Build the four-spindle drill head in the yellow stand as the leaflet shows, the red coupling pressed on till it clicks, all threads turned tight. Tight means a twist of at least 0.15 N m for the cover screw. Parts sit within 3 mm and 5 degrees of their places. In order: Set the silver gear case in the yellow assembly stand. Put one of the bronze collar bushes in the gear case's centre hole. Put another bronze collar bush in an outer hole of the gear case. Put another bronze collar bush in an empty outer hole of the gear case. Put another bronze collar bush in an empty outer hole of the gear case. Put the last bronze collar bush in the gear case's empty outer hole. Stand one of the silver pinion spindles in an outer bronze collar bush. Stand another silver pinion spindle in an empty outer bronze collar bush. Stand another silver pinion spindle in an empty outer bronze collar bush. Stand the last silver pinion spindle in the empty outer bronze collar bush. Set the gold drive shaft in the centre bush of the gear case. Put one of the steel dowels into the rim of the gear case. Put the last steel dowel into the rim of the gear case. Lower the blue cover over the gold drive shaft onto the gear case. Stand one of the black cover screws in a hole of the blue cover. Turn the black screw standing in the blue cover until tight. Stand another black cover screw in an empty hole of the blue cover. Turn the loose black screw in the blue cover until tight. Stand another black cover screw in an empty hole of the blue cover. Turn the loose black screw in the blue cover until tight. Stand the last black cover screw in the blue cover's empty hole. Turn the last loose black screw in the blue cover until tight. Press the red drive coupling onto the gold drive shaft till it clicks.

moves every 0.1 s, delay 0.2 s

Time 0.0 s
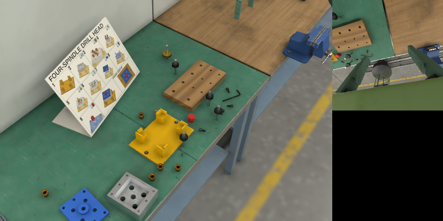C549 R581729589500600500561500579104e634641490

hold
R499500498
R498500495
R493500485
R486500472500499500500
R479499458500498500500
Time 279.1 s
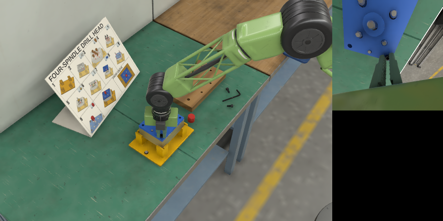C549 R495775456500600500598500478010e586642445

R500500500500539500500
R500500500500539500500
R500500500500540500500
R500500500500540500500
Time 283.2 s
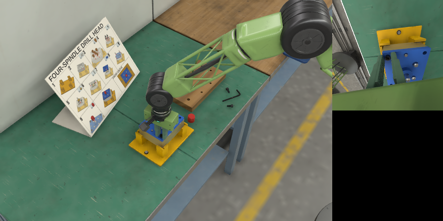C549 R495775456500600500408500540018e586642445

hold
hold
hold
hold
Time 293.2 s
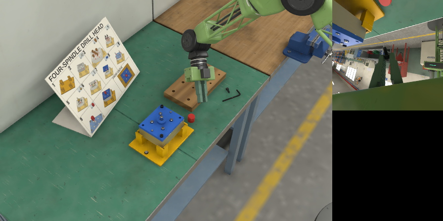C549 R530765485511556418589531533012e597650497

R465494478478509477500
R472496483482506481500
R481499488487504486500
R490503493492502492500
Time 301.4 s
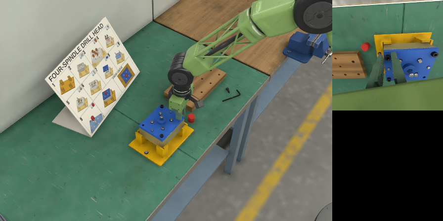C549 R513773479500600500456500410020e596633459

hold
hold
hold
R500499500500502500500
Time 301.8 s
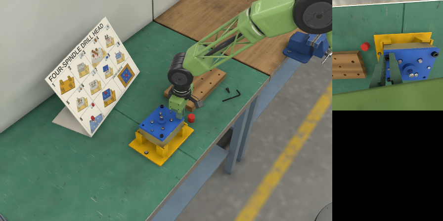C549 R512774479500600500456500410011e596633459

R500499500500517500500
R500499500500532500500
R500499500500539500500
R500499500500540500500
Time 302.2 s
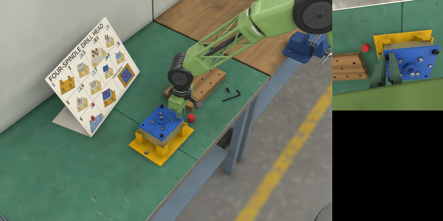C549 R512774479500600500441500419010e596633459

R500499500500540500500
R500499500500541500500
R500499500500541500500
R500499500500540500500
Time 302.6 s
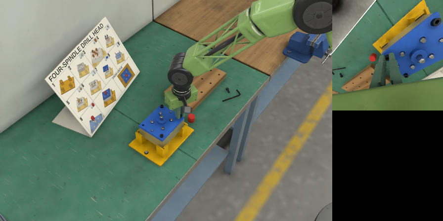C549 R512774479500600500405500469010e596633459

R500499500500540500500
R500499500500540500500
R500499500500540500500
R500499500500540500500
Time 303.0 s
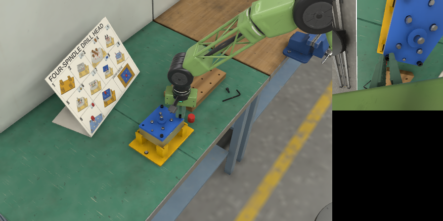C549 R512774479500600500405500530010e596633459

R500499500500541500500
R501499500500541500500
R501499500500540500500
R501499500500540500500
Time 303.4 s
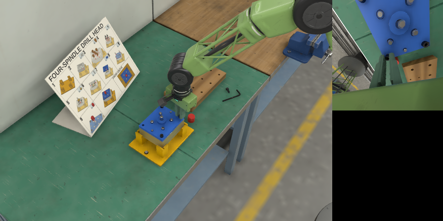C549 R512774479500600500434500575010e596633459

R500499500500540500500
R501499500500540500500
R501499500500541500500
R501499500500541500500
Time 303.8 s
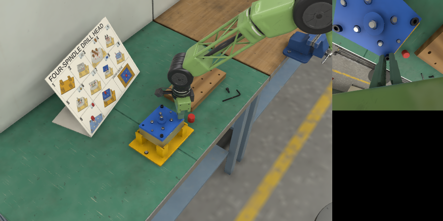C549 R512774479500600500497500600010e596633459

R501499500500540500500
R501499500500540500500
R500499500500540500500
R500499500500540500500
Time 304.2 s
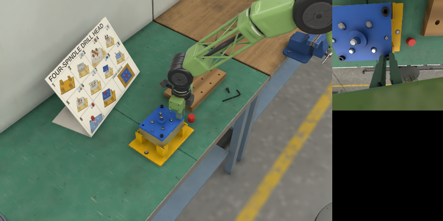C549 R512774479500600500556500583010e596633459

R500499500500540500500
R500499500500541500500
R500499500500541500500
R500499500500540500500
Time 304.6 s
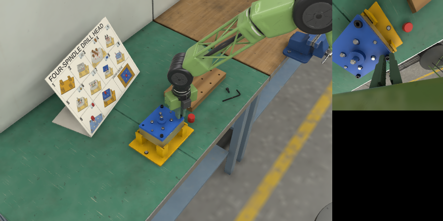C549 R512774479500600500594500535010e596633459

R500499500500540500500
R500499500500540500500
R500499500500540500500
R500499500500541500500
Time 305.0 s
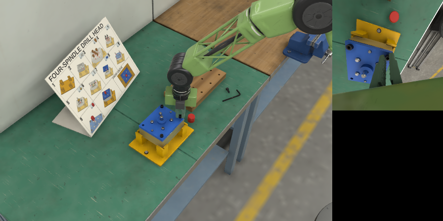C549 R512774479500600500598500481010e596633459

R500499500500541500500
R500499500500540500500
R500499500500540500500
R500499500500540500500
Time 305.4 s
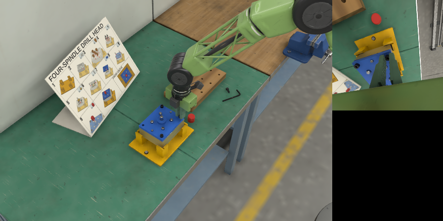C549 R512774479500600500563500422010e596633459

R500499500500540500500
R500499500500535500510
R500499500500520500508
hold
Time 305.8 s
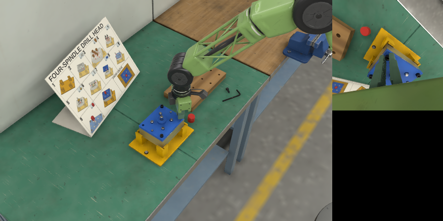C549 R512774479500600500507500400010e596633459

hold
hold
hold
R500501500500483500500
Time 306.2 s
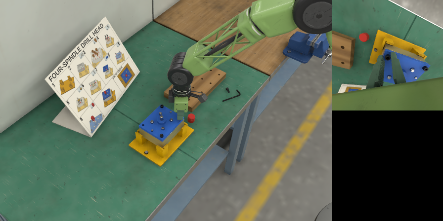C549 R512774479500600500496500400018e596633459

R500501499500467500500
R500500499500461500500
R500500500500461500500
R500500501500461500500
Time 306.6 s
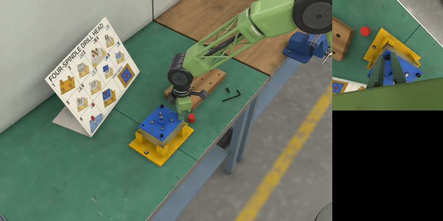C549 R512774479500600500528500404018e596633459

R500500500500461500500
R500500500500461500500
R500500500500460500500
R500500500500460500500
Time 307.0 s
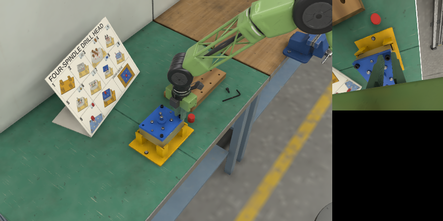C549 R512774479500600500582500443018e596633459

R501499500500461500500
R500500500500461500500
R500500500500461500500
R500500500500461500500
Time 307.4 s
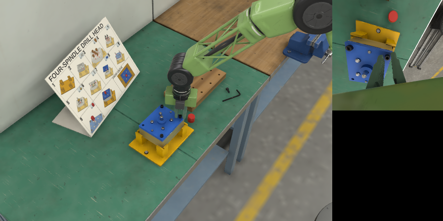C549 R513774479500600500600500501018e596633459

R500500500500461500500
R500500500500461500500
R500500500500461500500
R500500500500461500500
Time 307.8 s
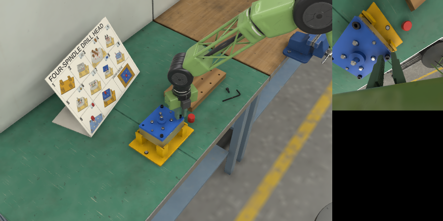C549 R512774479500600500582500557018e596633459

R500501500500461500500
R500500500500461500500
R500499500500461500500
R500500500500460500500
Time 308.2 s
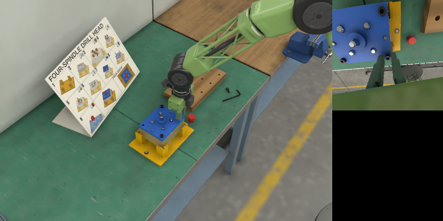C549 R513774479500600500535500594018e596633459

R500501500500460500500
R500500500500461500500
R500500500500461500500
R500500500500461500500
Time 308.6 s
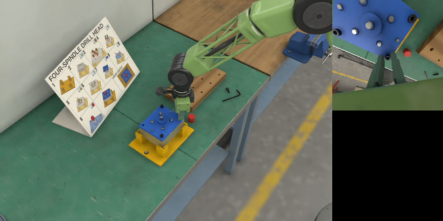C549 R513774479500600500475500597018e596633459

R500500500500461500500
R500500500500461500500
R500500500500461500500
R500500500500461500500
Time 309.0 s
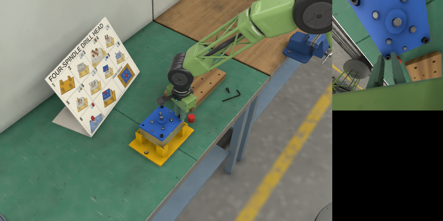C549 R513774479500600500425500566018e596633459

R500500500500461500500
R500500500500461500500
R500500500500461500500
R500500500500461500500
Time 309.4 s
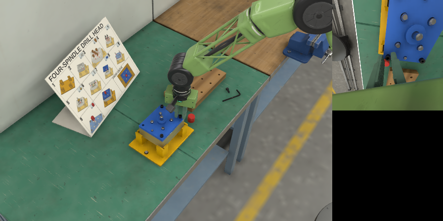C549 R513774479500600500401500511018e596633459

R500500500500460500500
R500500500500462500482
R500500500500476500500
hold
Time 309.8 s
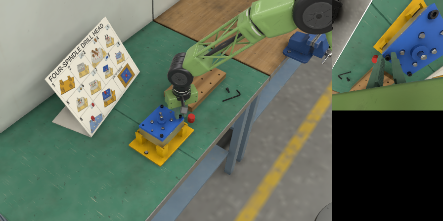C549 R513774479500600500411500453018e596633459

R500500500500499500500
hold
hold
hold
